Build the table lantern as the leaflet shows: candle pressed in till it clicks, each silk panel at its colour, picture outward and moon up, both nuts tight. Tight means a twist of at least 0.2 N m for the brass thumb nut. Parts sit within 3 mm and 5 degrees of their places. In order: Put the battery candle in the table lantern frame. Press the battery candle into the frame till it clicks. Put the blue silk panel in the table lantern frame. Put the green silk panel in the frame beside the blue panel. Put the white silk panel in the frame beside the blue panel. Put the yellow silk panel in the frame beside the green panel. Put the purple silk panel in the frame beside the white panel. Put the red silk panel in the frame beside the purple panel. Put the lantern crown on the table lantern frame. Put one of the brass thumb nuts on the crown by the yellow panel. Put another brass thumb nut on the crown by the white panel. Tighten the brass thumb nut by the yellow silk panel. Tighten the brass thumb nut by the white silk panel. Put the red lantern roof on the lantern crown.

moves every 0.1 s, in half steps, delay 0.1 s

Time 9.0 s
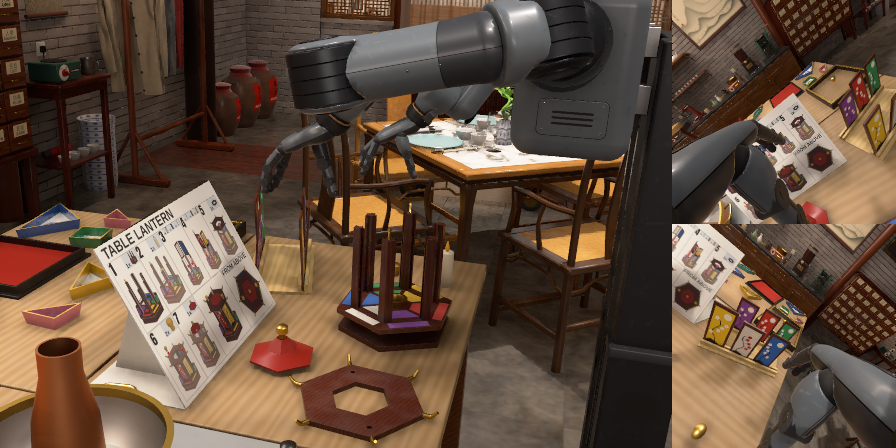C519 R534616683500600501404500528096t517487622i529606624m506607625r482607621e622507672 L486599589499600500596501472096t517513622i529394624m506393625r482393621e497534494

hold
R500504500 L500504500
R500516500e500516500 L500516500e500516500
R500532500e500530500 L500532500e500534500
R500546500e501546502 L500546500e500544500
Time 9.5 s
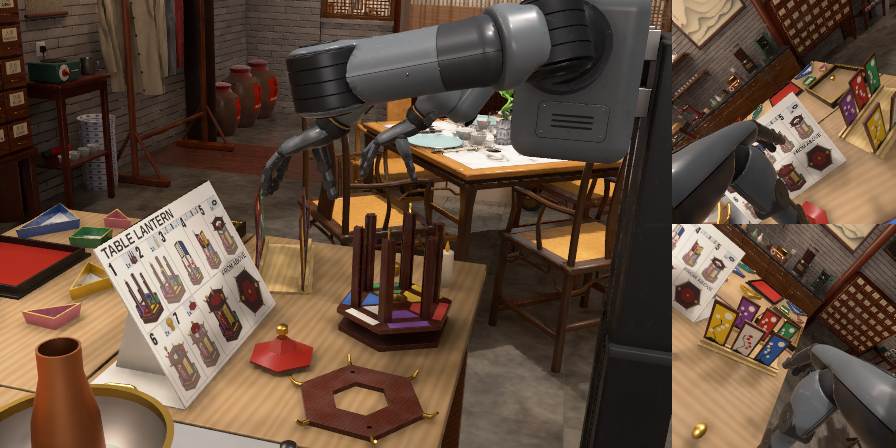C519 R534619683500600501404500528096t517487622i529606623m506607625r482607621e622511672 L486603589499600500596501472096t517513622i529394623m506393625r482393621e497537494

R497552499e505556502 L500550500e501544502
R499548498e503550501 L500548500e500544500
R500542500e500544500 L500542500e500542500
R501538502e500540500 L500538500e500540500
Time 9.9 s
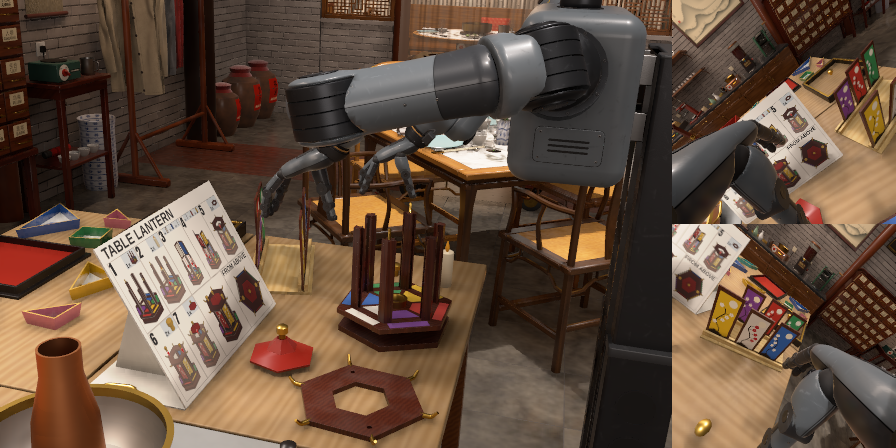C519 R534630683500600501404500528096t517487622i529606623m506607625r482607621e623522672 L486613590499600500596501472096t517513622i529394623m506393625r482393621e497547495

R500540500e500540500 L502540499e500540500
R500542500e500542500 L500542500e500542500
R500540500e500540500 L500540500e499542498
R500536500e497534499 L500534500e499538498
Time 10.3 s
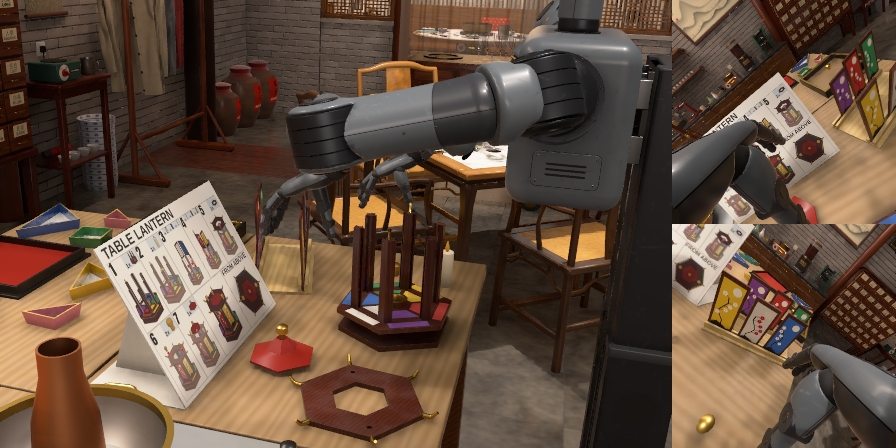C519 R534639683500600501404500528096t517487622i529606623m506607625r482607621e623531672 L486622590499600500596501472096t517513622i529394623m506393625r482393621e497556495

R500526500e495522498 L499526498e499532498
L499512498e499518498
hold
hold
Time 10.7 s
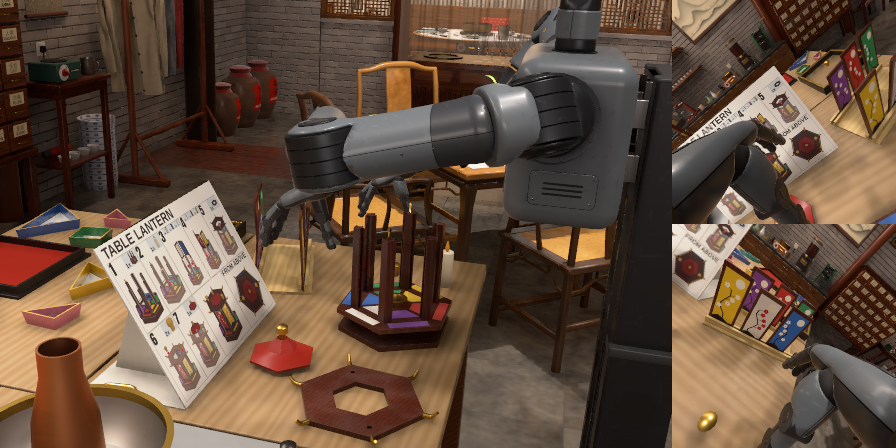C519 R534642683500600501404500528096t517487622i529606623m506607625r482607621e622533672 L486625589499600500596501472096t517513622i529394623m506393625r482393621e497560494

hold
hold
hold
L503502501
R499500498 L507502501502498495500
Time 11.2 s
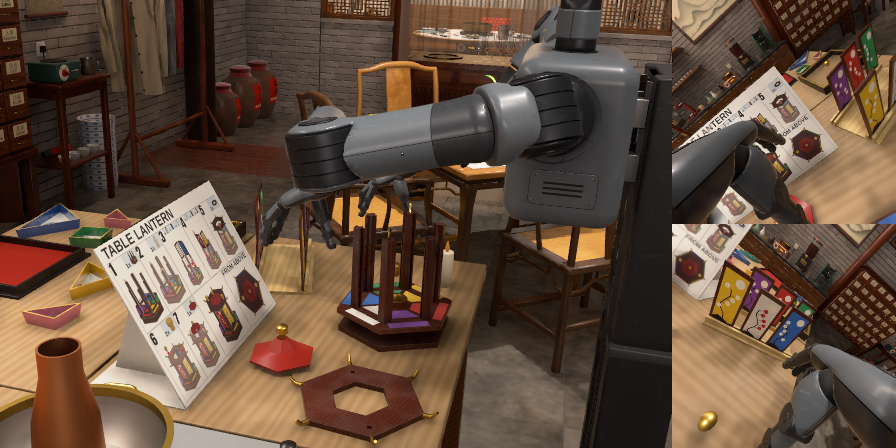C519 R534642683500600501404500528096t517487622i529606623m506607625r482607621e622533672 L486625590499600500596501472096t517513622i529394623m506393625r482393621e497560495

L513502501504496489500
L520504500505492487500
L527506501507490482500
L535506505509488476500
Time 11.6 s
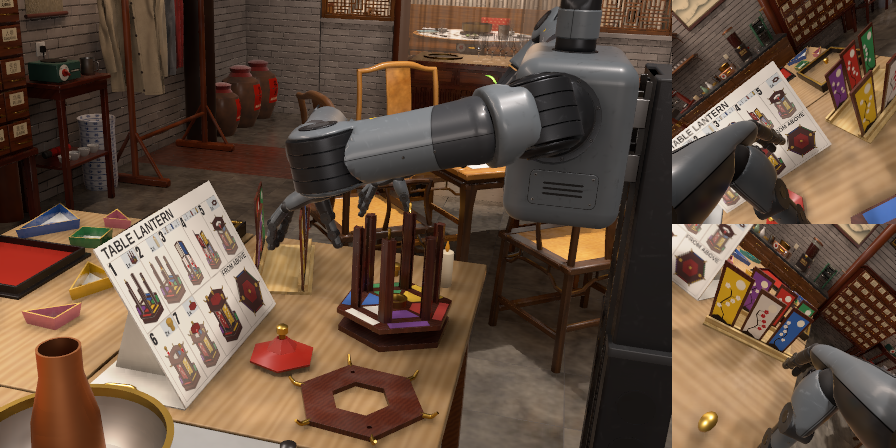C519 R534642683500600501404500528096t517487622i529606623m506607625r482607621e622533672 L490626590509599504597492477096t517513622i529394623m506393625r482393621e497562494

L540504507511486471500
L546502506512484468500
L551498506515480463500
L556494508514476457500
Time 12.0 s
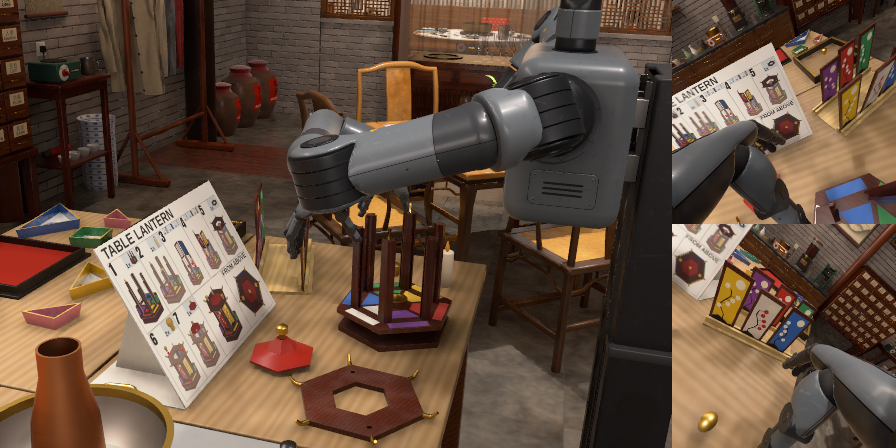C519 R534642683500600501404500528096t517487622i529606623m506607625r482607621e622533672 L501627592531594516595471487096t516513622i529394623m506393625r482393621e499567492

L559488509516474452500e515540485
L559480511516472447500e519546483
L557472510517470443500e523548482
L554462509515468439500e524546481
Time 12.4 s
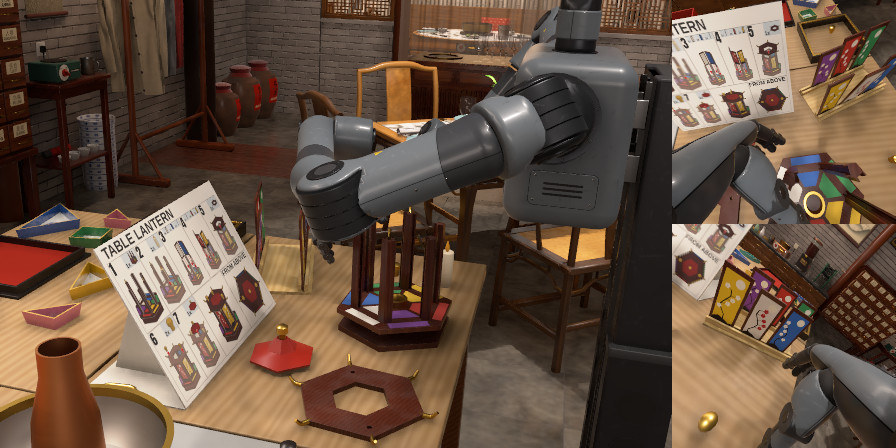C519 R534642683500600500404500528096t517487622i529606623m506607625r482607621e622533672 L515622595558573536578438500096t517513622i529394623m506393625r482393621e503576488

L549452507515464435500e527546477
L542442506515464430500e531548476
L539432505517464423500m500510503e537552475
L531422502514464417500m500514504e543554475
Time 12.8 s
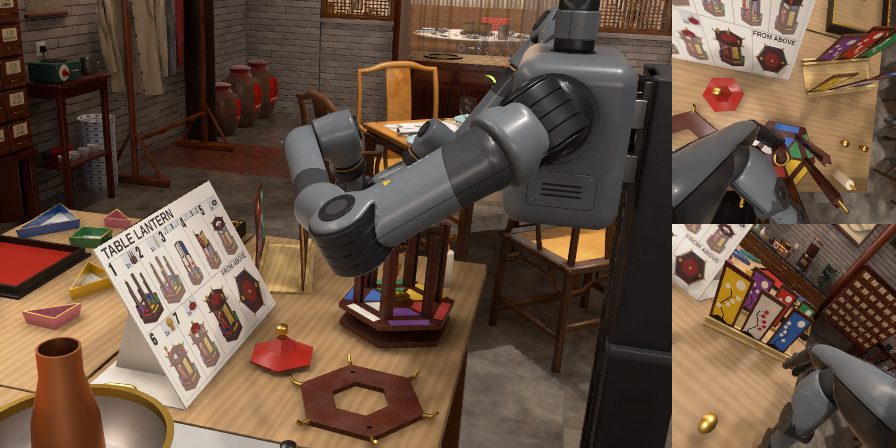C519 R533642683500600501404500528096t517487622i529606623m506607625r482607621e621533672 L522608597571534561537407508096t517513622i529392623m506382622r482393621e509586482

L517414493515464413500i500502501m500516504e548554475
L497410482514462411500m500509502e554554470
L474410470514464407500m500499500
L450412456516466406500m500496499
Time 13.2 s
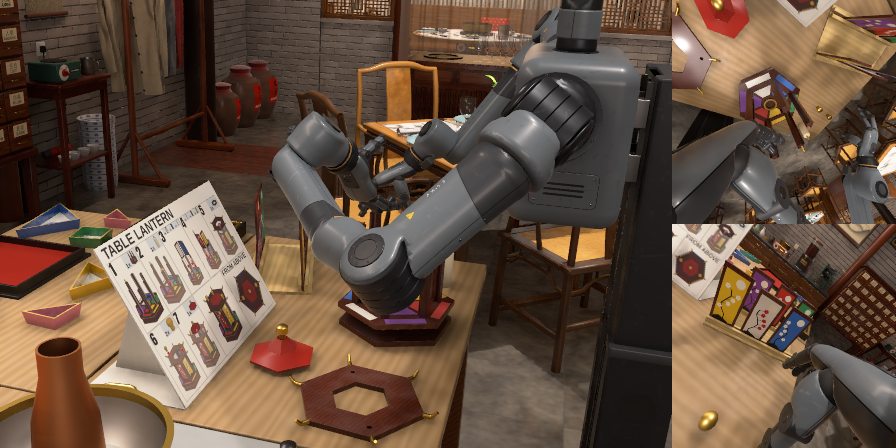C519 R534642683500600501404499528096t517487622i529606623m506607625r482607621e622533672 L522588594556483581472404500096t517513622i529394624m506397625r482393621e520597476

L433416440516470406500
L426418425516474406500
L424424415517478410500i500499500e559524459
L424428406519482413500e554514453
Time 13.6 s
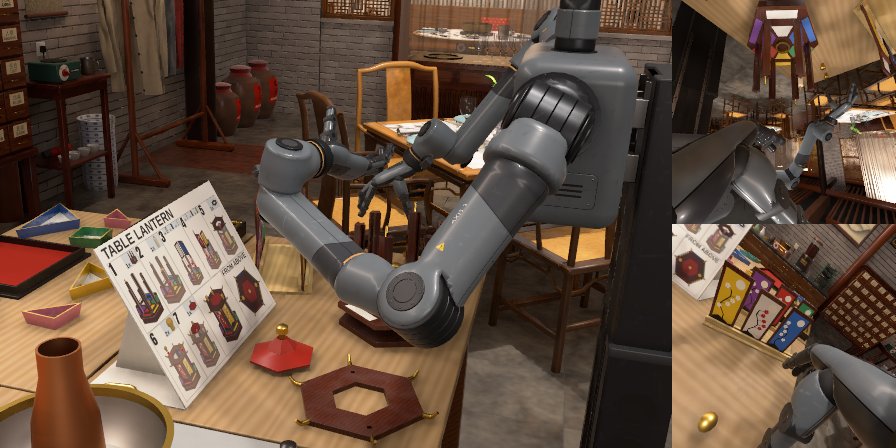C519 R534642683500600501404500528096t517487622i529606623m506607625r482607621e622533672 L505569579514449585420444479096t517513622i529394624m506393624r482393621e532603468

L425434402520486415500e548504451
L427438403519492418500e544496450
L432444408518496420500e538486451
L437450414517502423500e532478449
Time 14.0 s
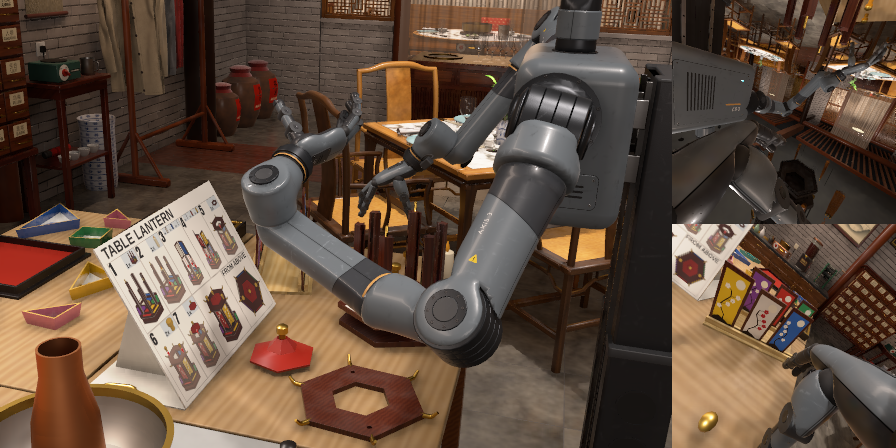C519 R534642683500600501404500528096t517487622i529606623m506607625r482607621e622533672 L488555558473442577405503470096t517513622i529395624m506393624r482393621e542602457

L442456423517506423500e526472449
L447464434516510421500e524468450
L449474443513512420500e522464451
L451486452513516418500e521458452
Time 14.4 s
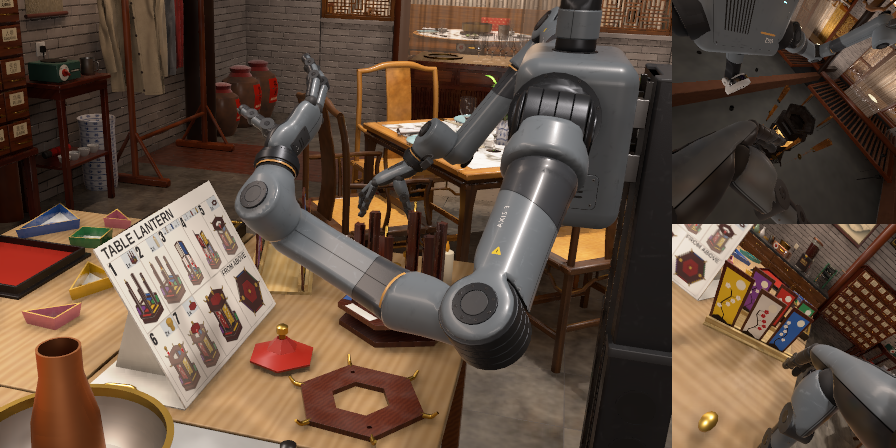C519 R534642683500600501404500528096t517487622i529606623m506607625r482607621e622533672 L475548542449458575422559479096t517513622i529395624m506393624r482393621e547595446

L455500461512520416500e520454454
L461512471512522416500e519452459
L468524481511522415500e518450462
L476536491510524413500e517450464
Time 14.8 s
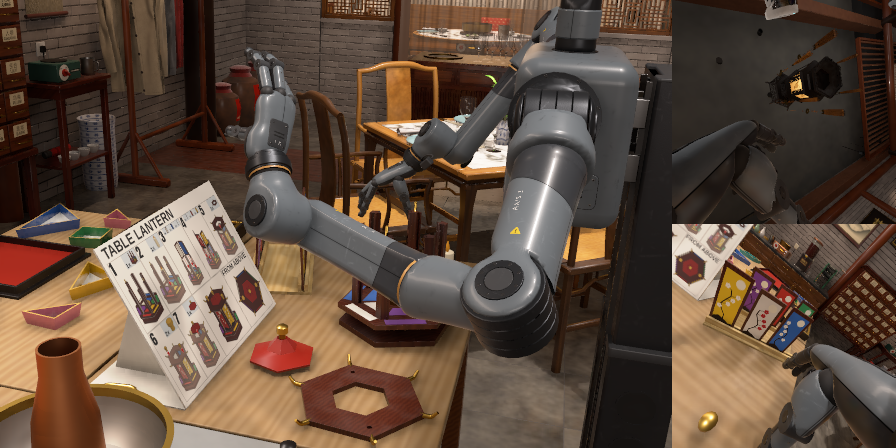C519 R534642683500600501404500528096t517487622i529606623m506607625r482607621e622533672 L466551535443485581469595496096t517513622i529395624m506393624r482393621e550584437

L486546497509526411500e514448468
L493556505507526412500e513446470
L505564511505524411500e513444475
L515566513501522412500e516444476
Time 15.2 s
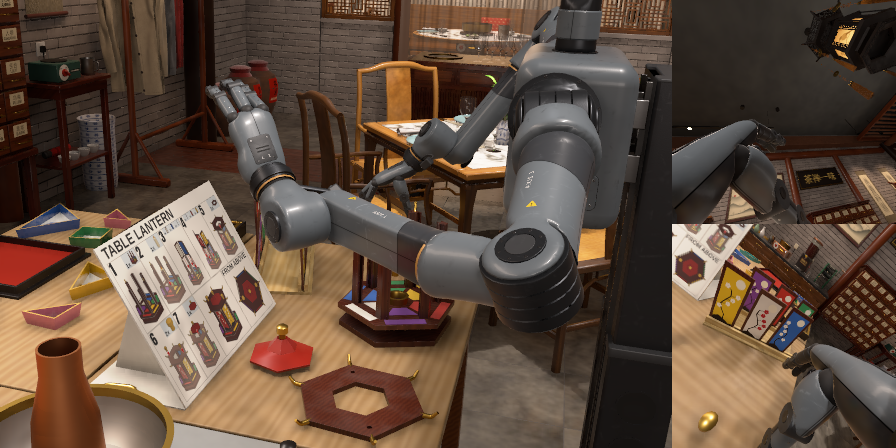C519 R534642683500600501404500528096t517487622i529606623m506607625r482607621e622533672 L464563536460512591535594502096t517513622i529395624m506393624r482393621e553572431

L522564510491518419500e519446479
L525554502479516433500e523450482
L520532491468514457500e525468487
L511510476463510481500e528480490
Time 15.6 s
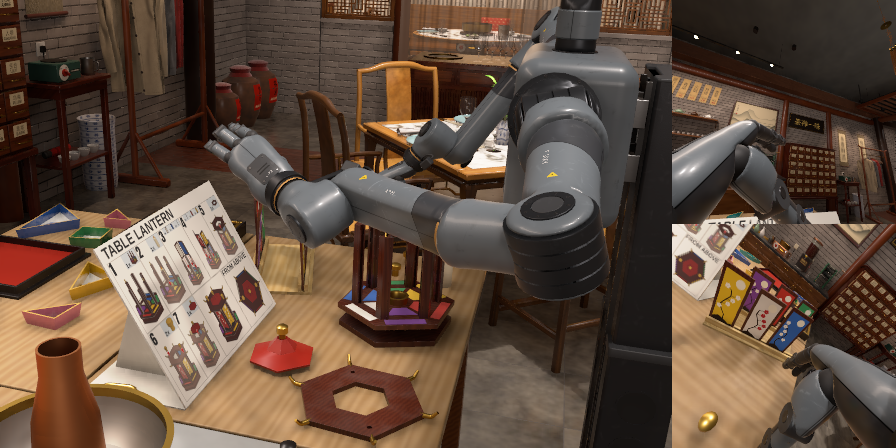C519 R534642683500600501404500528096t517487622i529606623m506607625r482607621e622533672 L470575537483538591574566486096t517513622i529395624m506393624r482393621e558563427

L506496463461508495500e531486491
L504490455460508502500e531488491
L506486449461508506500e528490494
L509486446463508505500e528492494
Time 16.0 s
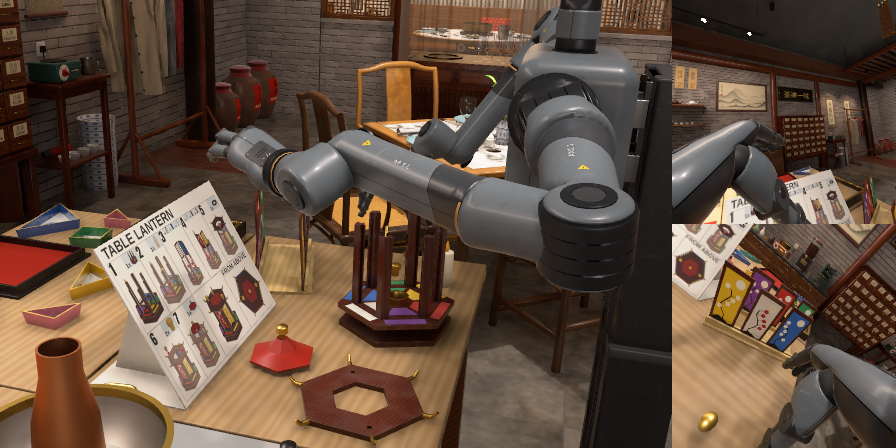C519 R534642683500600501404500528096t517487622i529606623m506607625r482607621e622533672 L471574527488563577573558465096t517513622i529395624m506393624r482393621e564561425

L515486443463508505500e532488493
L520486441464508503500e527490497
L524484439466510502500e525490498
L526484439466510502500e528488494
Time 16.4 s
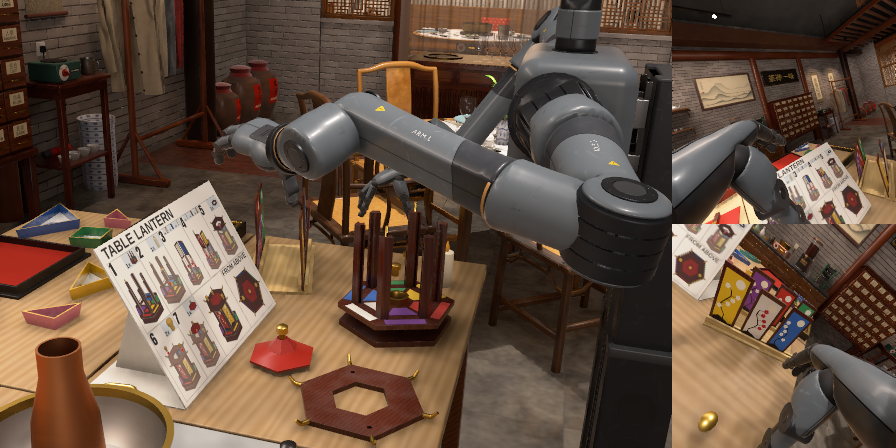C519 R534642683500600501404500528096t517487622i529606623m506607625r482607621e622533672 L476572513491580559570548446096t517513622i529395624m506393624r482393621e571559424

L528484440466510502500e524482496
L532484443468510501500e525486498
L533482444471508499500e523486499
L533484446471508499500e522486499
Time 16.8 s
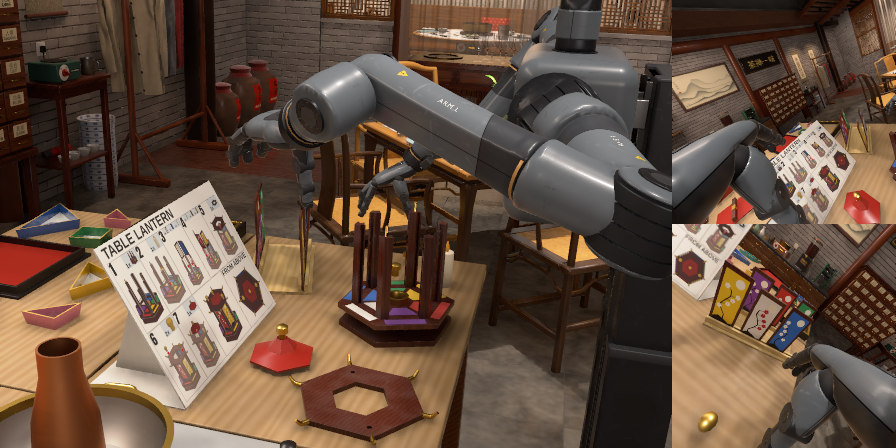C519 R534642683500600501404500528096t517487622i529606623m506607625r482607621e622533672 L483568500493592539566534432096t517513622i529395624m506393624r482393621e577556424

L534484448473510499500e519486498
L534482453475510498500e517488499
L533484455477508497500e517488499
L530484459478506499500e516484502
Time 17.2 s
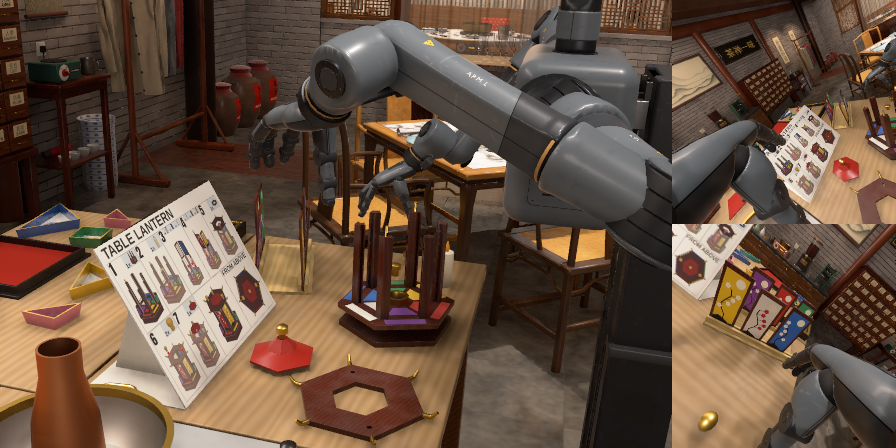C519 R534642683500600501404500528096t517487622i529606623m506607625r482607621e622533672 L491565489496598522561520423096t517513622i529395624m506393624r482393621e581553424

L529484461480506498500e513486501
L528484468483506496500e511488500
L525488472485506496500e509488500
L521490473486504497500e509490500
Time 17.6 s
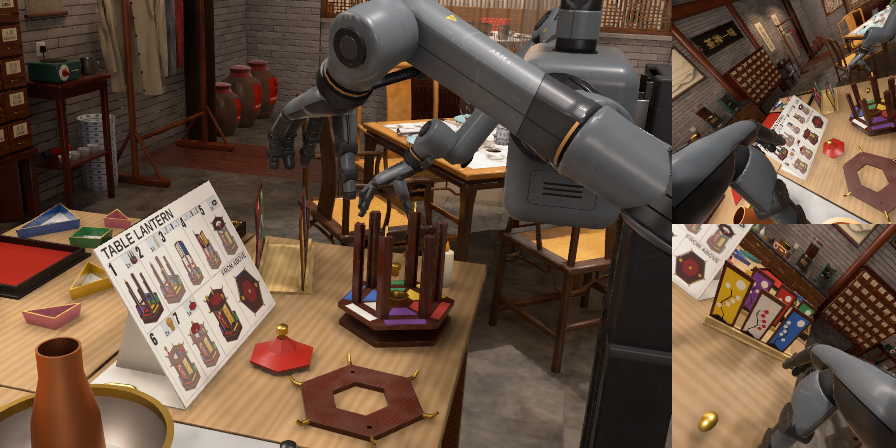C519 R534642683500600501404500528096t517487622i529606623m506607625r482607621e622533672 L497562481498600509558508419096t517513622i529395624m506393624r482393621e585551424

L519490479488504498500e509494500
L517492484490504498500e504494500
L511494486492502497500e504492500
L507496491495502498500
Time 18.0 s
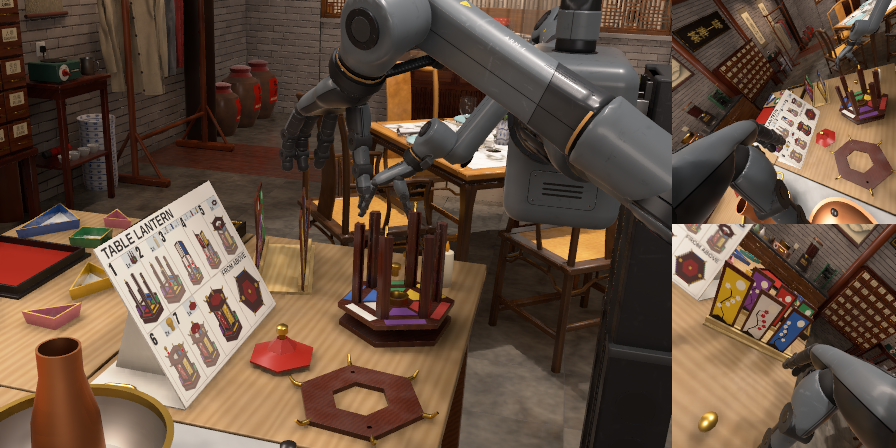C519 R534642683500600501404500528096t517487622i529606623m506607625r482607621e622533672 L501560477500600501556501417096t517513622i529395624m506393624r482393621e586550424

L504496494
hold
L500500500
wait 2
L477496486498500501500e477506497
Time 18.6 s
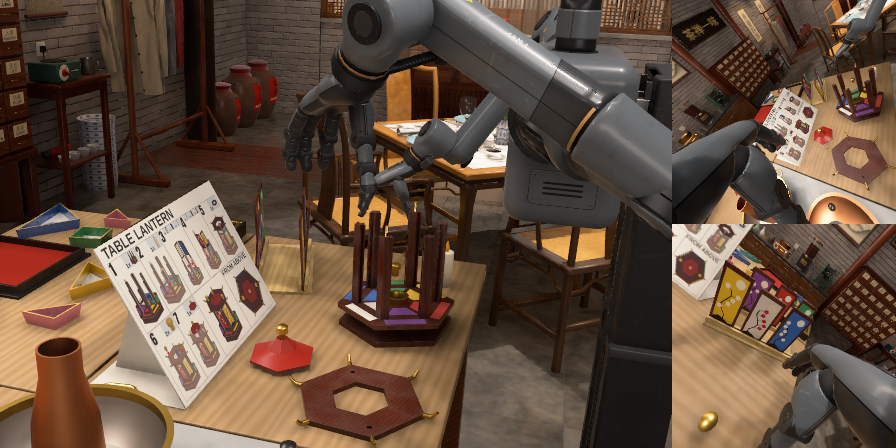C519 R534642683500600501404500528096t517487622i529606623m506607625r482607621e622533672 L501560476500600500556500417096t517513622i529395624m506393624r482393621e586550424

L451494471e448514496
L424492461e436500497
L412490453
L423492459
